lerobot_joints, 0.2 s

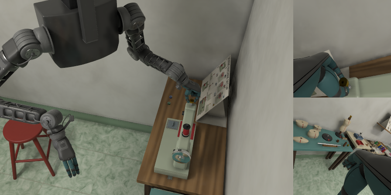R joints -16 57 -22 133 10 -63 55, 373 -258 269, 0 0 -100, 100 -1 0, 96, tips 15 -12 123, 21 106 124, 4 106 125, -13 107 122. L joints -27 16 15 130 -12 -87 62, 333 448 274, 2 0 -100, -41 -91 -1, 10, tips 15 -28 124, 15 -63 125, 6 -44 71, -10 -40 63. Torso joints 560. Base. Camera 1165 -375 1355, -62 39 -68, 52 85 2
{"right_j1.pos": -16.4, "right_j2.pos": 56.8, "right_j3.pos": -22.2, "right_j4.pos": 133.4, "right_j5.pos": 10.2, "right_j6.pos": -63.3, "right_j7.pos": 54.8, "right_grip.pos": 100, "right_thumb_x.pos": 15.0, "right_thumb_y.pos": -12.0, "right_thumb_z.pos": 123.1, "right_index_x.pos": 21.1, "right_index_y.pos": 105.7, "right_index_z.pos": 124.2, "right_middle_x.pos": 4.0, "right_middle_y.pos": 106.3, "right_middle_z.pos": 125.3, "right_ring_x.pos": -12.5, "right_ring_y.pos": 106.7, "right_ring_z.pos": 121.6, "left_j1.pos": -27.1, "left_j2.pos": 15.5, "left_j3.pos": 14.8, "left_j4.pos": 130.1, "left_j5.pos": -11.8, "left_j6.pos": -86.9, "left_j7.pos": 61.9, "left_grip.pos": 10, "left_thumb_x.pos": 15.0, "left_thumb_y.pos": -28.1, "left_thumb_z.pos": 124.1, "left_index_x.pos": 15.2, "left_index_y.pos": -62.8, "left_index_z.pos": 125.2, "left_middle_x.pos": 6.3, "left_middle_y.pos": -43.5, "left_middle_z.pos": 71.0, "left_ring_x.pos": -10.3, "left_ring_y.pos": -40.0, "left_ring_z.pos": 62.8, "t1.pos": 560.2, "forward.pos": 0.0, "left.pos": 0.0, "turn_left.pos": 0.0}

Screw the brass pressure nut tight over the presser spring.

{"right_j1.pos": -16.4, "right_j2.pos": 56.8, "right_j3.pos": -22.2, "right_j4.pos": 133.4, "right_j5.pos": 10.2, "right_j6.pos": -63.3, "right_j7.pos": 54.8, "right_grip.pos": 100, "right_thumb_x.pos": 14.9, "right_thumb_y.pos": -12.0, "right_thumb_z.pos": 123.1, "right_index_x.pos": 21.1, "right_index_y.pos": 105.6, "right_index_z.pos": 124.3, "right_middle_x.pos": 3.9, "right_middle_y.pos": 106.3, "right_middle_z.pos": 125.3, "right_ring_x.pos": -12.6, "right_ring_y.pos": 106.7, "right_ring_z.pos": 121.6, "left_j1.pos": -36.8, "left_j2.pos": 24.6, "left_j3.pos": 19.3, "left_j4.pos": 131.7, "left_j5.pos": 4.4, "left_j6.pos": -71.1, "left_j7.pos": 47.9, "left_grip.pos": 0, "left_thumb_x.pos": 16.0, "left_thumb_y.pos": -41.1, "left_thumb_z.pos": 121.1, "left_index_x.pos": 17.2, "left_index_y.pos": -48.8, "left_index_z.pos": 121.2, "left_middle_x.pos": 6.3, "left_middle_y.pos": -43.5, "left_middle_z.pos": 68.6, "left_ring_x.pos": -10.3, "left_ring_y.pos": -40.0, "left_ring_z.pos": 60.5, "t1.pos": 559.7, "forward.pos": 0.0, "left.pos": 0.0, "turn_left.pos": 0.0}
